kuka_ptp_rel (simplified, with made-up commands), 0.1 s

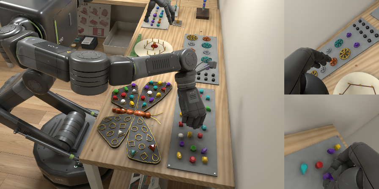R joints 106 25 -109 72 -114 88 -70, 648 -235 834, 1 0 -100, 49 -87 0, 2, tips 15 35 124, 16 60 125, 6 44 68, -10 41 60, -22 40 55. L joints 85 60 -53 130 66 -98 60, 449 231 961, 0 0 -100, -100 0 0, 96, tips 15 12 123, 21 -106 124, 4 -106 125, -13 -107 122, -28 -104 102. Torso joints 191. Base. Camera 583 -776 1467, -15 71 -69, 98 20 0

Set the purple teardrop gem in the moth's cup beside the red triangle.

R: PTP_REL {A1 -0.19, A2 1.13, A3 0.35, A4 -0.18, A5 1.85, A6 3.77, A7 5.43}
R: GRIP(0.0)
